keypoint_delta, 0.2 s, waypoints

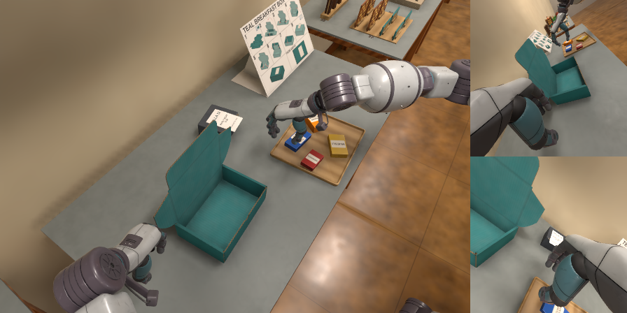R 169 807 722, 1 100 4, -88 -1 48, 48, tips 21 24 153, 30 92 155, 6 92 155. L -192 770 287, -2 100 2, -20 1 -98, 47, tips 21 -25 153, 30 -93 155, 6 -92 155. Base. Camera 942, 1 79 62, 100 -1 0

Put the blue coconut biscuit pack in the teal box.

R532513540495500482499500505t500499500i500501500m500501500 L495498497506499492506501501t500501500i500499500m500499500 B500500500
